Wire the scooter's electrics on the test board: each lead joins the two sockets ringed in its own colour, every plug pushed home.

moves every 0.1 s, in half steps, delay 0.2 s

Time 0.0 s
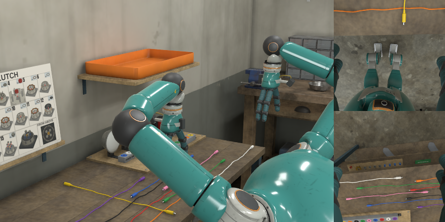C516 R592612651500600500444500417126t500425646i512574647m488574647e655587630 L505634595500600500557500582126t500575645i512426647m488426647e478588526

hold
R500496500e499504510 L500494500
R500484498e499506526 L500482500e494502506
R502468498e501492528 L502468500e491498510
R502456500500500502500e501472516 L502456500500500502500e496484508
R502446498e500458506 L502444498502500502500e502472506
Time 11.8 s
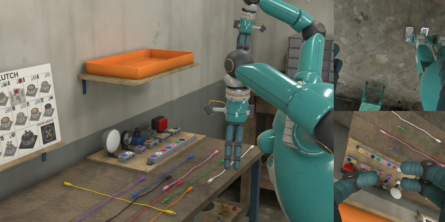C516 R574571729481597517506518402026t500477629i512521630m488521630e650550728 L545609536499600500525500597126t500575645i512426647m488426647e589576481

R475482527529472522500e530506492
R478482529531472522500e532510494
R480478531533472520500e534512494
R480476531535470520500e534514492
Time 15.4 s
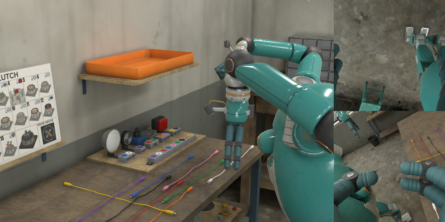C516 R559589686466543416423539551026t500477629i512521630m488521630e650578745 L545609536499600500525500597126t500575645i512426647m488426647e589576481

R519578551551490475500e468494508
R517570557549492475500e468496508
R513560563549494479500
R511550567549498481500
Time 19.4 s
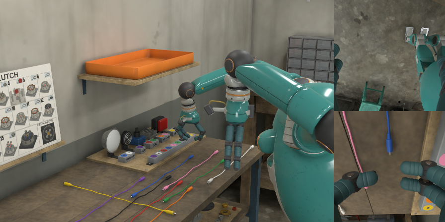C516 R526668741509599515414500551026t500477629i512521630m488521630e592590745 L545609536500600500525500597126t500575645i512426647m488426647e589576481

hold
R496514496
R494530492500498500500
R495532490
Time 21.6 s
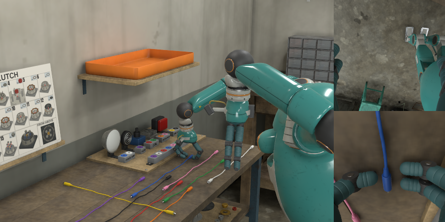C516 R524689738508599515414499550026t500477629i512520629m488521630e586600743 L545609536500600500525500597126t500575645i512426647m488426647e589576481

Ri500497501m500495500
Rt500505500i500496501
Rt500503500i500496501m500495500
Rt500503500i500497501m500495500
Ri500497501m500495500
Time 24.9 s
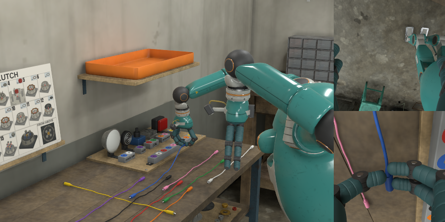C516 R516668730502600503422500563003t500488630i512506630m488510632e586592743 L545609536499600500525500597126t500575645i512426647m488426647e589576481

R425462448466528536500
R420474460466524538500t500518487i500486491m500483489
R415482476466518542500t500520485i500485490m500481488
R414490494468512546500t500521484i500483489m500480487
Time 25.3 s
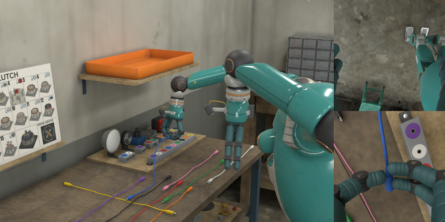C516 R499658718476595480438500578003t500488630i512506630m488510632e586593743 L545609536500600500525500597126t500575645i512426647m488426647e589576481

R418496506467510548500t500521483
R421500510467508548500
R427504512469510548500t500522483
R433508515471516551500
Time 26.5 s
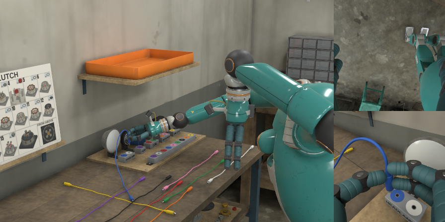C516 R456658722403521487486500599003t500488630i512506630m488510632e583622739 L545609536499600500525500597126t500575645i512426647m488426647e589576481

R474506501
hold
hold
hold
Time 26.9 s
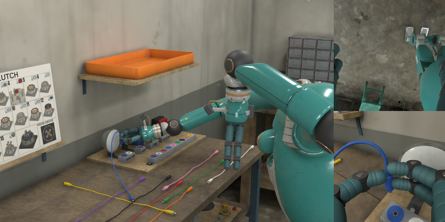C516 R450659722402517493492501600003t500488630i512506631m488510632e578625735 L545609536500600500525500597126t500575645i512426647m488426647e589576481

hold
R504510504
R510518507
R512522509502500500500
R510516507
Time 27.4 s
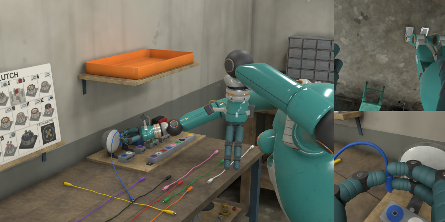C516 R451660723402517493492500600003t500488630i512506631m488510632e579627735 L545609536500600500525500597126t500575645i512426647m488426647e589576481

hold
R502502500
hold
hold
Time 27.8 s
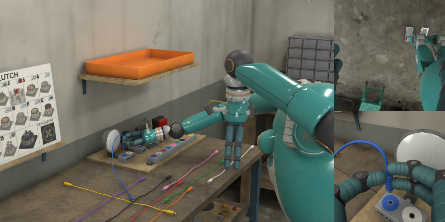C516 R453663724402517493492499600003t500488630i512506631m488510632e581629735 L545609536500600500525500597126t500575645i512426647m488426647e589576481

R498508498496500504500
R500516498494500506500
R504522500t500518487m500483489
R504516502498500502500t500517488m500484490
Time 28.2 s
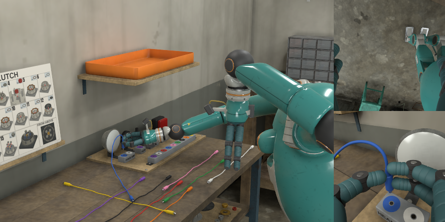C516 R453665724401515492492502600003t500488630i512506631m488510632e582635733 L545609536500600500525500597126t500575645i512426647m488426647e589576481

R502518500498500502500
R500518500
R498512502
R498508500500500500500
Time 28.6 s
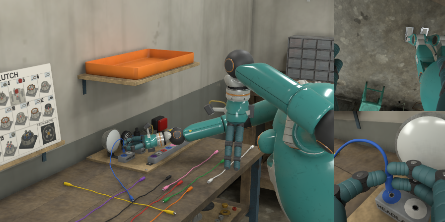C516 R453669724401514492493503600003t500488630i512506631m488510632e584643730 L545609536500600500525500597126t500575645i512426647m488426647e589576481

R498506500
R500510500
R500510500
R502514500t500519486i500485490m500482489
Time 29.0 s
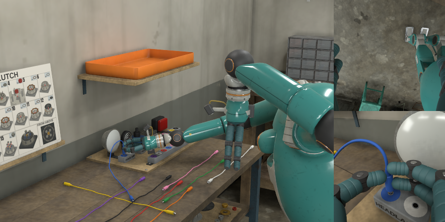C516 R453670724401513492493503600003t500488630i512506631m488510632e583641730 L545609536499600500525500597126t500575645i512426647m488426647e589576481

R502522500t500520484i500484489m500481487
R502530500t500522483i500482488m500479486
R504538500
R504544500
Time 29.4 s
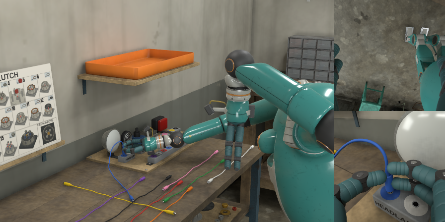C516 R453671724401512492493503600003t500488630i512506631m488510632e581640730 L545609536499600500525500597126t500575645i512426647m488426647e589576481

R502538498
hold
hold
R502526498
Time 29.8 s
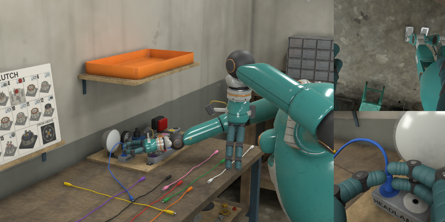C516 R453672724401511492493503600003t500488630i512506631m488510632e580639729 L545609536499600500525500597126t500575645i512426647m488426647e589576481

R502516498
R502506498
R500498498
R500496498
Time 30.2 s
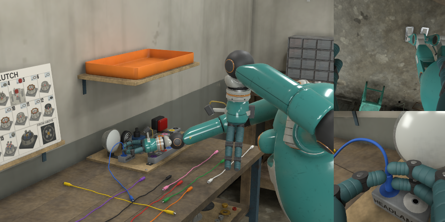C516 R453672724401513492493503600003t500488630i512506631m488510632e582640730 L545609536500600500525500597126t500575645i512426647m488426647e589576481

hold
Rt500520485i500484490m500482488
Rt500519486i500485490m500482489
Rt500520485m500482488
R500500498t500513490i500492493m500488491
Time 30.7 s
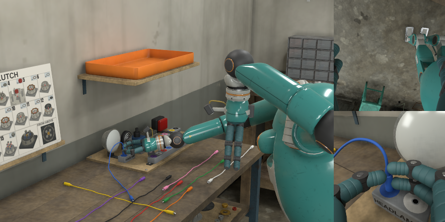C516 R453672724401514492493503600003t500488631i512506631m488510632e582641730 L545608536499600500525500597126t500575645i512426647m488426647e589576481

Rt500500496i500505498m500501496
R502500498t500491500i500514500m500510498
R508500500t500489501i500516501m500512499
R520498501t500490501i500512501
R530488502t500496500i500505500m500505500e533502522
R536482502m500501500e532472538
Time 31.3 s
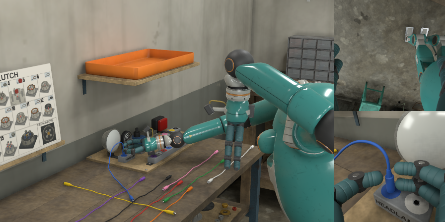C516 R454671724401514492492503600022t500480630i512519631m488519630e585643731 L545609536499600500525500597126t500575645i512426647m488426647e589576481

R538478504e528456544
R534482502e524462533
R528484501e521470525
R516490501e511484513
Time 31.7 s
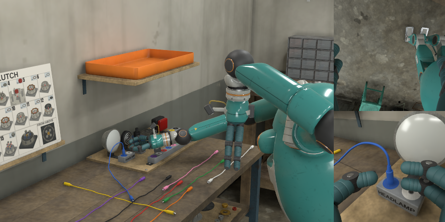C516 R462667725401514493493503600027t500477630i512521631m488522630e591635739 L545609536500600500525500597126t500575645i512426647m488426647e589576481

Re504496504
hold
hold
R526492503500488492500
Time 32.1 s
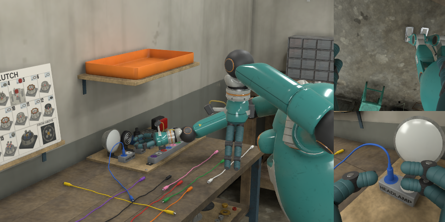C516 R465665725401514493493503600027t500477630i512521631m488521630e592633741 L545609536500600500525500597126t500575645i512426647m488426647e589576481

R554488505501476484500
R564486507505470474500
R562488503508468466500
R558482497510472460500e525430527
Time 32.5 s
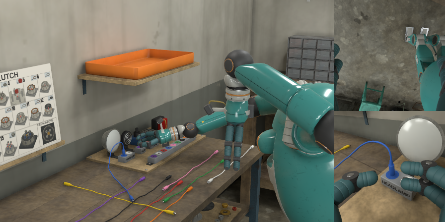C516 R472664725404522481481503598027t500477630i512521631m488521630e601630746 L545609536500600500525500597126t500575645i512426647m488426647e589576481

R556486495512482457500
R548488499514496463500
R540492498511506473500
R534494496507512476500
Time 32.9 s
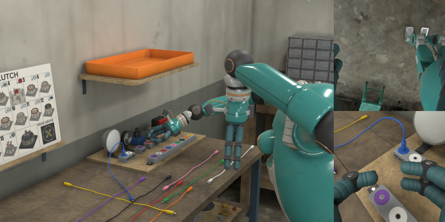C516 R485661725419551469466502594027t500477630i512521631m488521630e604611751 L545609536500600500525500597126t500575645i512426647m488426647e589576481

R528494491505516478500
R529494489505522478500
R533494486505526476500
R539494480505536472500
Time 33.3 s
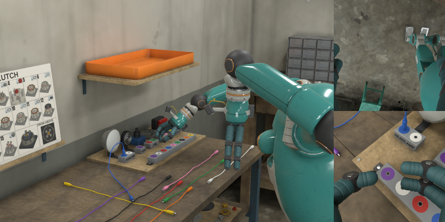C516 R493661723427566480475502597027t500477630i512521631m488521630e605601751 L545609536500600500525500597126t500575645i512426647m488426647e588576481

R541492476504544468500e476480493
R542494470500550468500
R540496466498552468500
R538500464494552470500
